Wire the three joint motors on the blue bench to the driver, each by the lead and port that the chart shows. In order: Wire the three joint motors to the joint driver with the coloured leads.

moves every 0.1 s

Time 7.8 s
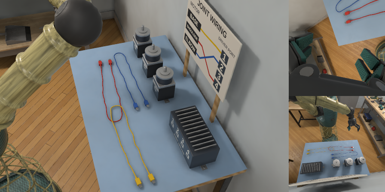C548 R420696544508586550464549421112e458606409

R511508522516506507500e494494501
R510508518515505508500e494493501
R508508515514504510500e493493501
R505508511512502512500e493494501
R504510507510500513500e493493501
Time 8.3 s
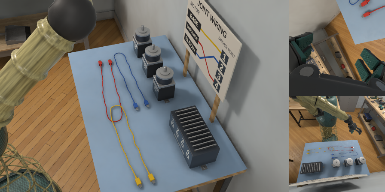C548 R425700553500571570447560439112e454602410

R504512502508499513500e492493503
R506515497505499513500e492493504
R508518493501499512500e492494505
R511521489498499511500e492494507
R514522487495500509500e490494509
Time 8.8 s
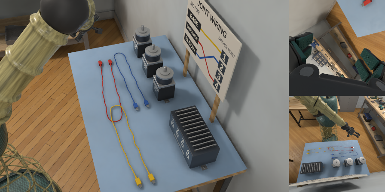C548 R429709551483564575435550443112e450599413

R517525484492501508500e489493510
R520525482491502506500e488493512
R523524480490503504500e487492512
R525524477488504504500e486492513
R526524474486504503500e486493513
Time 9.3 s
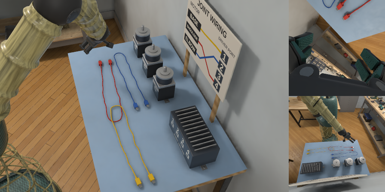C548 R440722541477572565428533438112e445596418

R527523473485504502500e486493513
R528521471485506501500e487494513
R528519469485506500500e487493512
R529516468485506499500e486494512
R529513467485507498500e486494511
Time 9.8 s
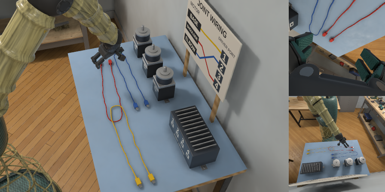C548 R455733524480587545422513439112e440593424

R528511467485508497500e487494511
R527509468486508497500e488495511
R527507469487507497500e488496511
R526504470487507496500e489496510
R524502472488507496500e490496509
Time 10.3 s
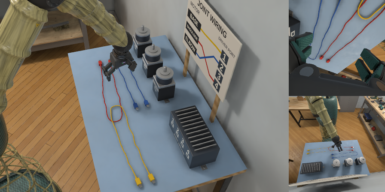C548 R472739504489597522413501451112e435591427

R522501474489507496500e490497509
R519500476490506496500e491498508
R517499479491505496500e492498507
R515498483493505496500e493498507
R512498486494504497500e494498506
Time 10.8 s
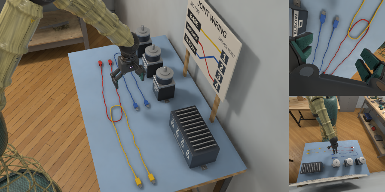C548 R482739491497600505408499461112e432590430

R509498489495503497500e496499505
R506499492497502498500
R503499496498501499500
R501499499
hold
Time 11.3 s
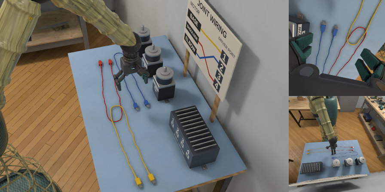C548 R486738487500600500406500465112e430590432

hold
hold
R505505498500500500460
R512511497500500500460
R520519495500500500460
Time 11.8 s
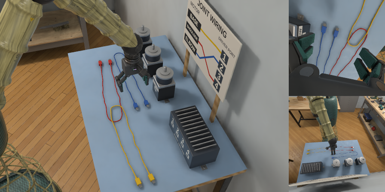C548 R488741486500600500407500465098e433592432

R526524493500500500460
R528527492501500500461
R526528493e527523501
R522528494500500499500e523522502
R518525495
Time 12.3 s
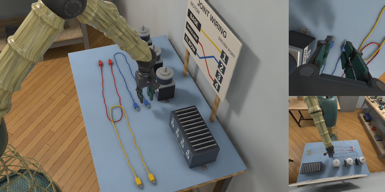C548 R502755482500600500407500464034e447603433

R511520496
R507515498
R503510500
R500505500
R499502500
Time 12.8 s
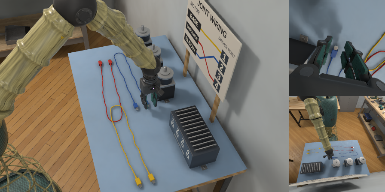C548 R506763481500600500406500465034e452609435

hold
hold
R494504514500501500500
R489508527500502500500
R489511529500502500500
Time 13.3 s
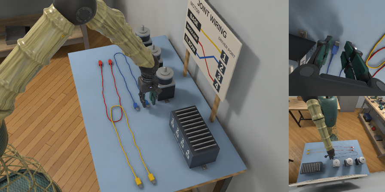C548 R504765487500600500406500466034e450611440

R491513523
R495512513
R498509507
R499505503
R499503501e503502499
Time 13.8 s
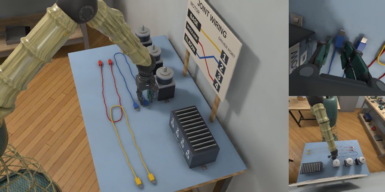C548 R501771494500600500406500467034e450615447

Re503501498
hold
hold
R500499500500500500466
R500499500
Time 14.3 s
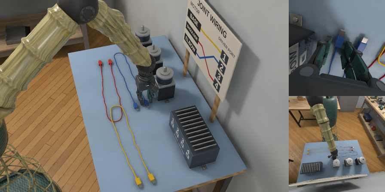C548 R501771494500600500406500467032e451616446

hold
hold
hold
hold
R499494500500499500500
R499487500500498500500
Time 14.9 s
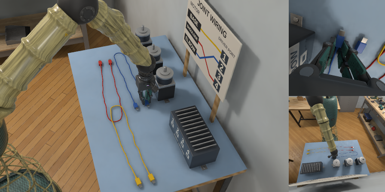C548 R501770494500600500406500466016e451615446

R499483501500493500500
R498483501499487500500
R499488500499481500500
R499492501500475500500e509498481
R499494500500470500500e513500478
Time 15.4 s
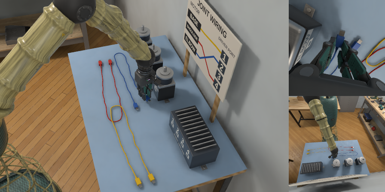C548 R501763494500600500417500445016e451611439

R499494500500467500500e513501478
R498494500500466500500e513502478
R498495501500466500500e513503479
R498495501500466500500e513504479
R497495500500467500500e513505479
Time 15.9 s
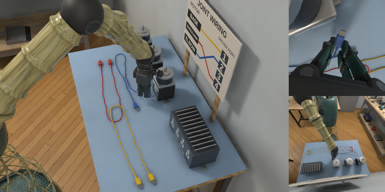C548 R500760495500600500466500406016e458612427

R496495500500468500500
R495496501500470500500
R494499501500475500500
R494502501499481500500
R496503503500487500500
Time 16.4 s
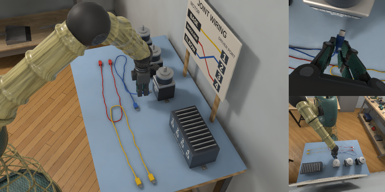C548 R497759495500600500524500403016e462614420

R499503503500493500500
R501502502
R502501502
R502500501500500500500
hold
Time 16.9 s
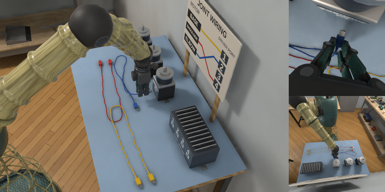C548 R498760496500600500530500405016e463616420

hold
hold
R500500501
R502500503e504504498
R503500504e504504498
R504500504e502503501
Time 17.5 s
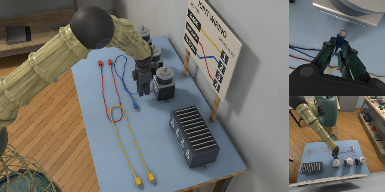C548 R499760497500600500530500405016e464617420

R503500504
R503500504
R504500504
R504500504
R504500504
